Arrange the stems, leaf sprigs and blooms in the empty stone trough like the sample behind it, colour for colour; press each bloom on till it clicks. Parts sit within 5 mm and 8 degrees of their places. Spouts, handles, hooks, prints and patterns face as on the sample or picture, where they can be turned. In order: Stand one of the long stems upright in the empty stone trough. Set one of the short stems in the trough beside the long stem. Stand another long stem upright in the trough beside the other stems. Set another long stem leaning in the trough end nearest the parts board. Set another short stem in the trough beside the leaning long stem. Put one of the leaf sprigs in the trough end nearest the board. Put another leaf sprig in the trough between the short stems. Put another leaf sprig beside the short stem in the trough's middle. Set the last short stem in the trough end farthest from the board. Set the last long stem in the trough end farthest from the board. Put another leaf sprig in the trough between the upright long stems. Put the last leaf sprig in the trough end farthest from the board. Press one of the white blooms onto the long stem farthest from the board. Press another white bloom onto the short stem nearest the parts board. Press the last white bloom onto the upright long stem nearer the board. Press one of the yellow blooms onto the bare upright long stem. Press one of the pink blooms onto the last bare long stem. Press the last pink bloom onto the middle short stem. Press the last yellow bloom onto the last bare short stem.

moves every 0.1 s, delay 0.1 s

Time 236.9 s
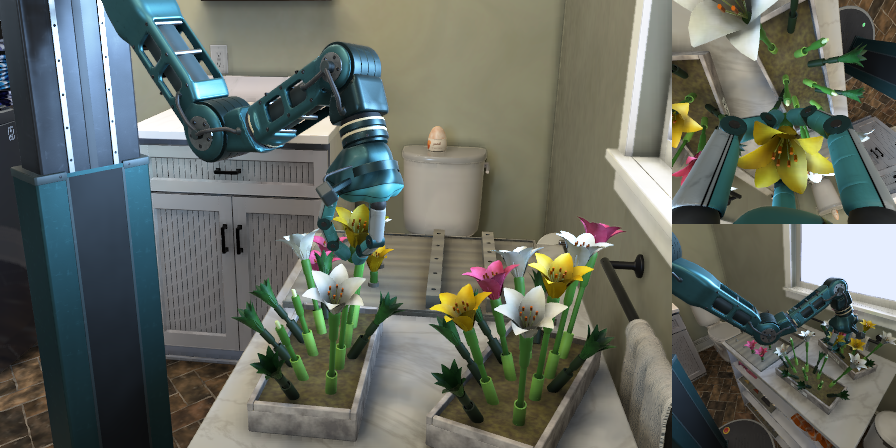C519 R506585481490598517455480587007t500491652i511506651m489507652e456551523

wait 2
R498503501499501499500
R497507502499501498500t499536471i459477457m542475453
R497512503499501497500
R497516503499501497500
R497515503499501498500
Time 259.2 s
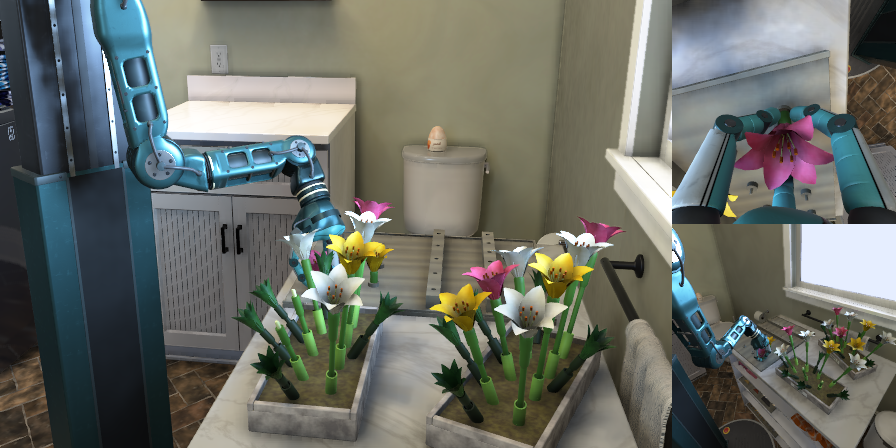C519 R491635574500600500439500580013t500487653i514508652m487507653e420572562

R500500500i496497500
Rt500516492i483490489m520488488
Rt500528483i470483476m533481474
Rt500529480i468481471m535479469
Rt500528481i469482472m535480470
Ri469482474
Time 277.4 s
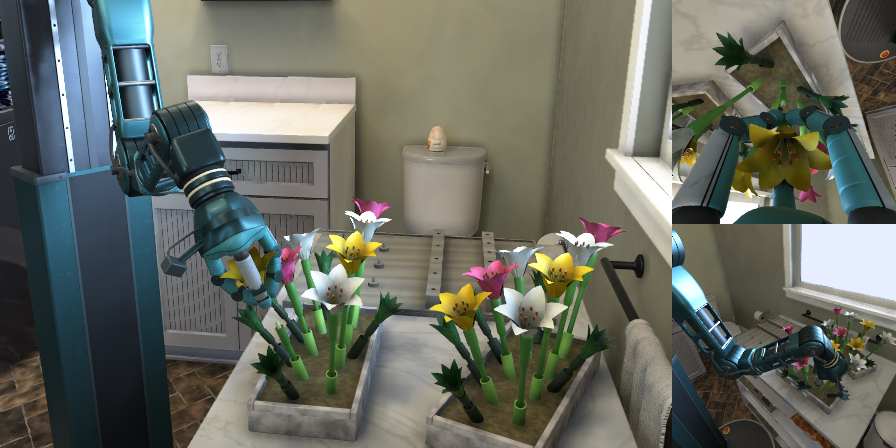C519 R475598474532592521469489594007t500490652i510506651m488507652e424568533

R500500500t499528481i469485476m535477468
Rt499528481i469485476m535477468
R500501500t498528481i470485476m535477468
R502504501499498499500t498528481i470485476m535477468
R504508501499497499500t498528481i470485476m535477468
R505513502499496500500t498528481i470485477m535477468
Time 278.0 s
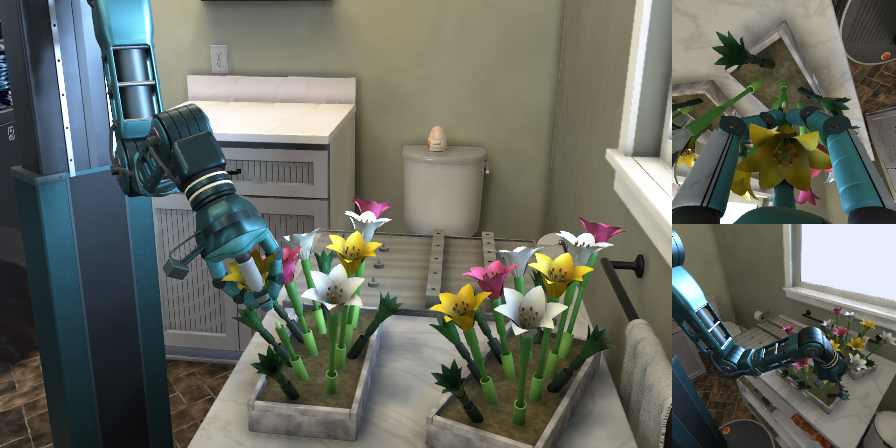C519 R475600474532592521466491594007t500490652i510506651m488507652e424568534

R506515503499497500500t498528481i470485477m535477468
R505512503t498528481i470485477m535477468
R503509502t498528480i470485476m535477467
R502507501t498528480i470485476m535477467
R502506501t498528481i470485477m535477467
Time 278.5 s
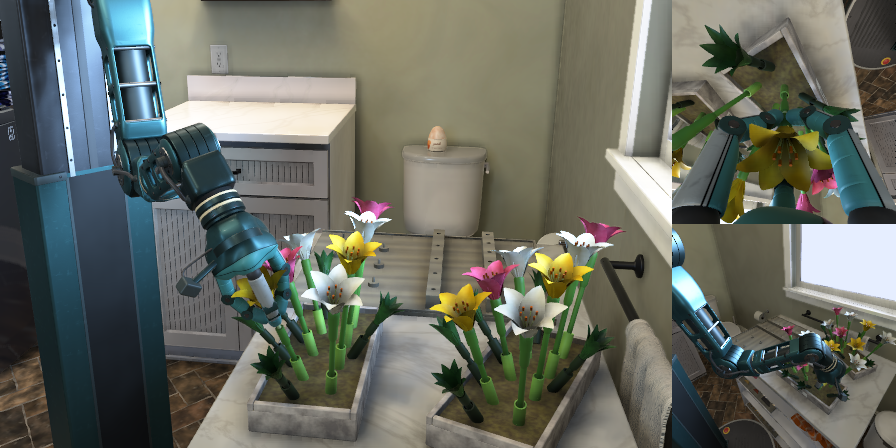C519 R478606475532593521464491593007t500490652i510506651m488507652e423569536

R502506502t498528481i470485477m535477467
R502505502t498528481i470485477m535477467
Rt498528481i470485477m535477467
Rt498528481i470485477m535477467
R500500500t498528481i470486477m535477467
Rt498528481i470486477m535476467
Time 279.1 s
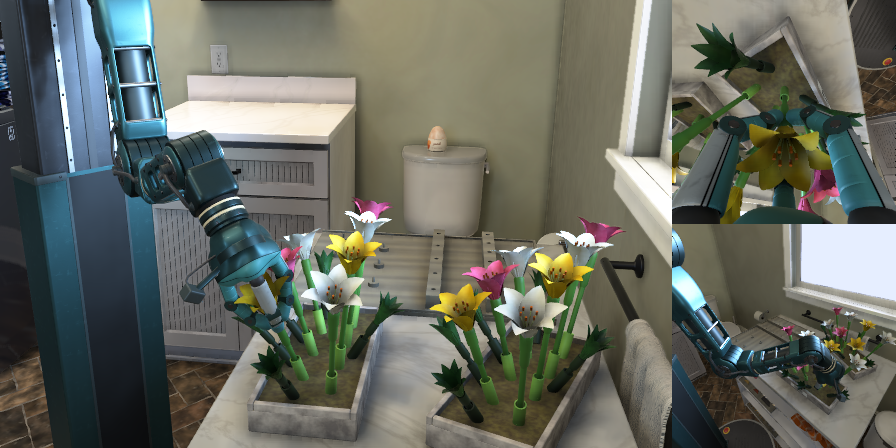C519 R478608476532593521464491593007t500490652i510506651m488507652e423569537

R501501500t498528480i470486477m535476466
R501504501t498528480i470486477m535476466
R502507502t498530479i468485475m537476464
R503509503t498533476i465482470m540474458
R504512504t498536472i462480464m542473452
R505515504t498537470i461480462m542473452
R505516505i460477457m543475455
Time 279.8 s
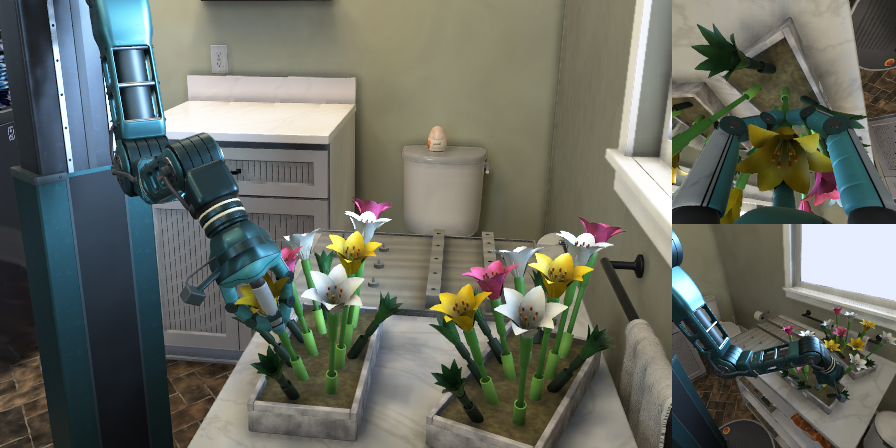C519 R479609476532592520464493593006t500491652i510506650m488507651e423569537

R505515506
R505516506
R505515506502499501500
R505515506
hold
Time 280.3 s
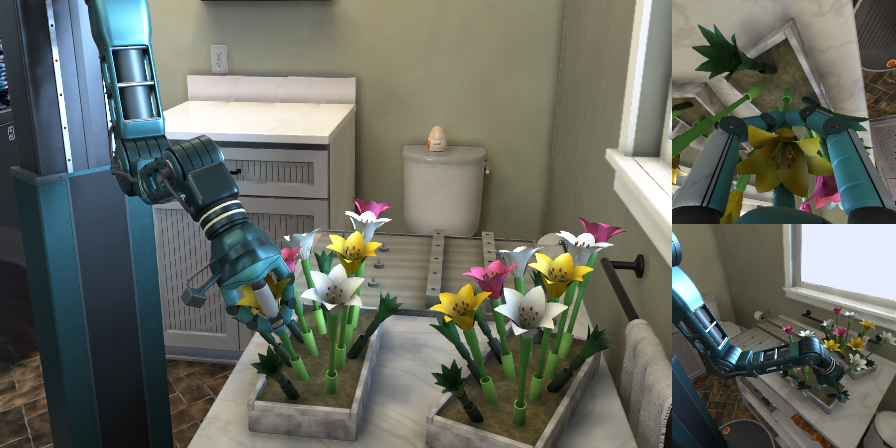C519 R479609476533592520464493593006t500492651i509505650m488507651e424569537

hold
R503510505
R501505504t500529479i467481471m536479469
R501502503t500511494i487493492m514492492
R499499501501500501500t500499500i499500500m501500500
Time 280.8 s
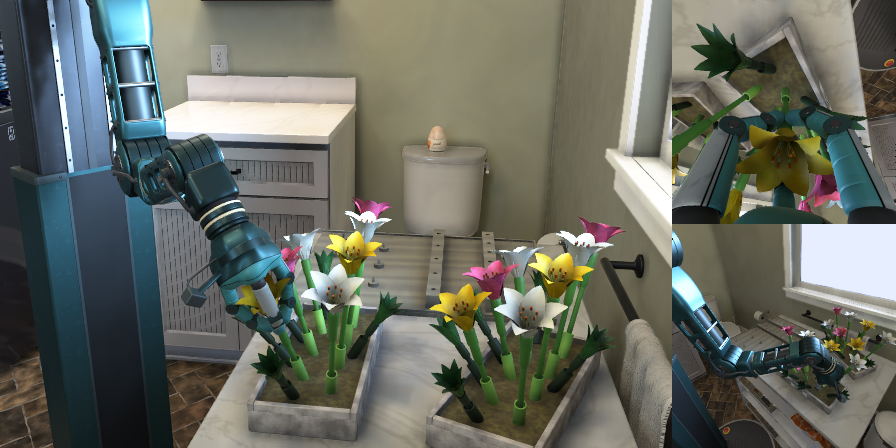C519 R479609476532593521463492593007t500491651i510506650m487507652e423569537

R499498501i501500500m499500500
Rt500499499i501500499
Rt500499499i501500499m499500499
R500499500t500494500i504502500m496502500
Rt500485500i512507501m490506500
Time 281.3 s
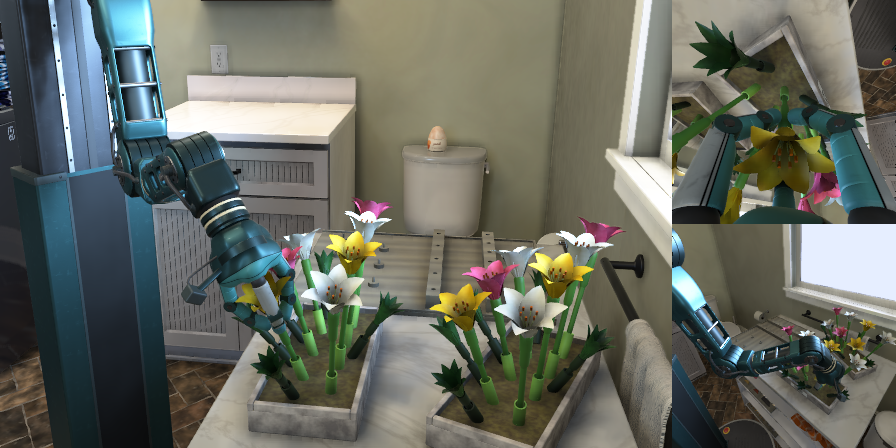C519 R479608476531593521463491593015t500486652i513507650m484509652e423569536

Rt500481500i516509501m485508500
Rt500481500i517510501m484509500
R499500500t500483501i517510501m484509501
Rt500484501i516509501m485509501
Rt500488500m489506500
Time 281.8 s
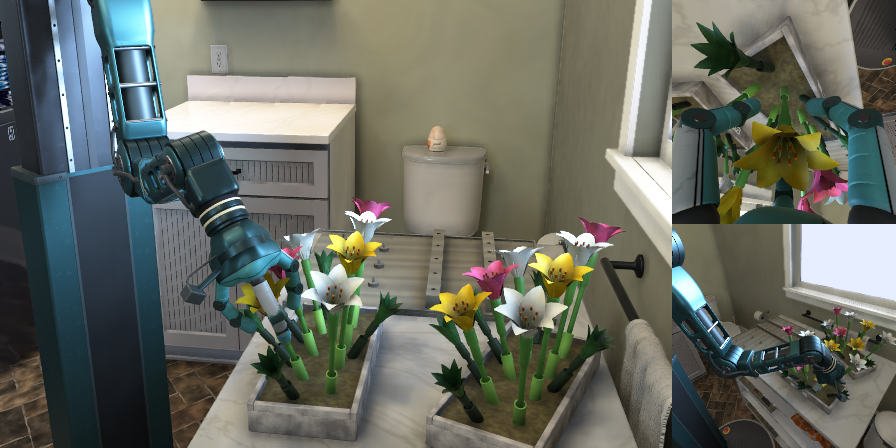C519 R478608476531593521464491593070t500457653i537521652m462522653e423569536

Rt500493500m495503500
hold
R499497499
R497492498
R495485496
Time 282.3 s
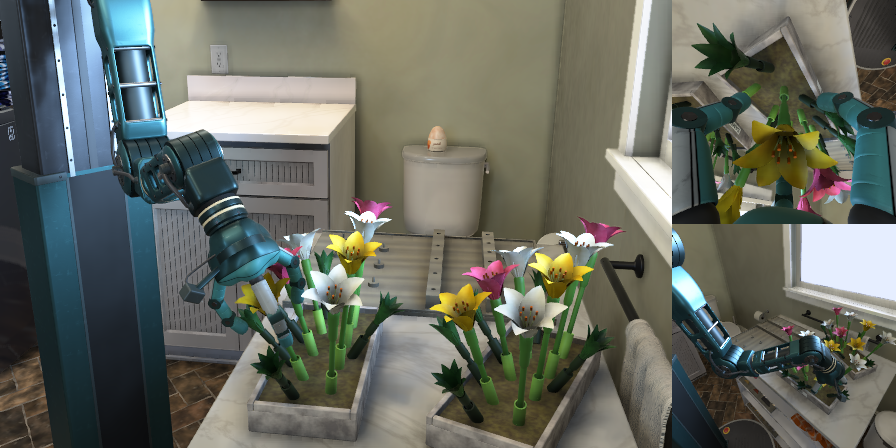C519 R478607476531593521464491593082t500451653i543525653m457525653e423569536

R493479495
R492477495
R492479495
R493481496
R494482496
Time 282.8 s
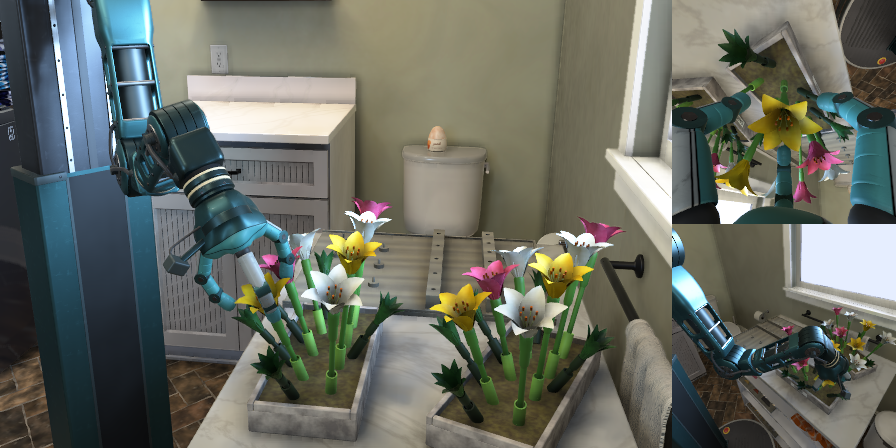C519 R474595473532593521464492593083t500450653i543525653m457525653e424568532

R494483496
R494482496
R493481496
R493479497
R492475498
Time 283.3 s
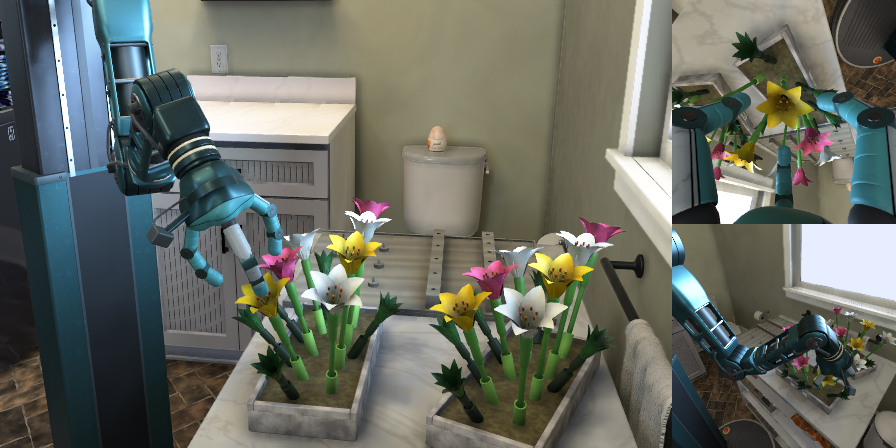C519 R470585471531593521464491593083t500450653i543525653m457525653e425566527

R490471498
R490472499
R492476499
R494483499
R496490500
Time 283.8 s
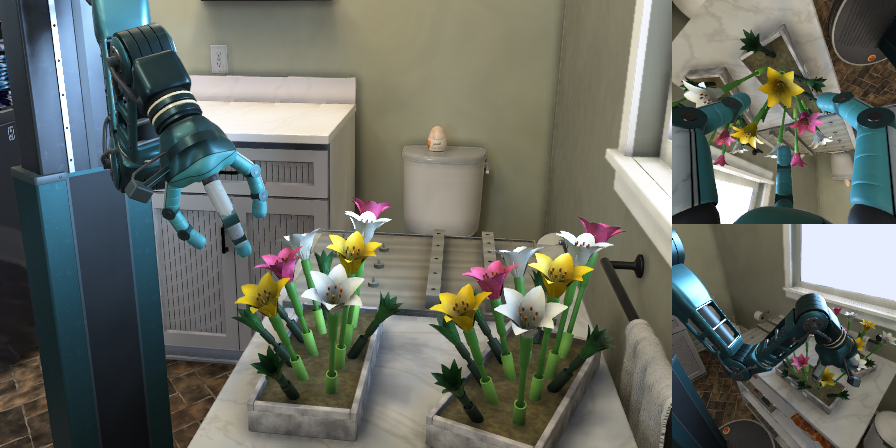C519 R466572470532593521464491593083t500450653i543525653m457525653e425563520

R499495500
R500498500
hold
hold
hold
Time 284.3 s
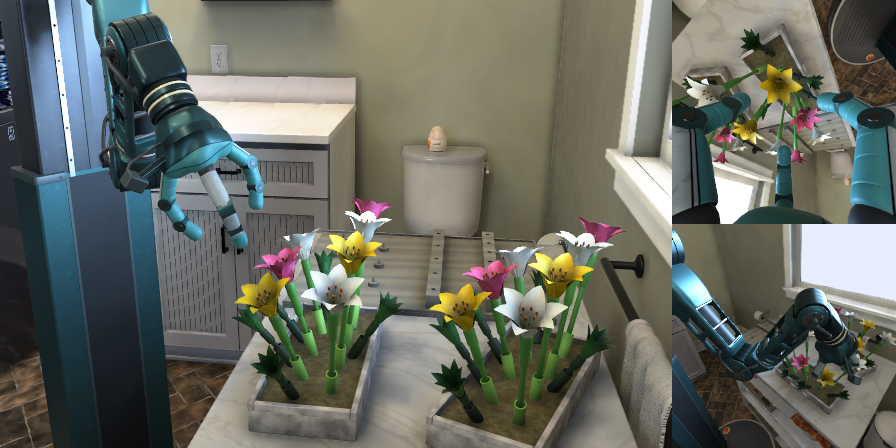C519 R465571470531593521464491593083t500450653i543525653m457525653e425562519

hold
hold
hold
hold
hold
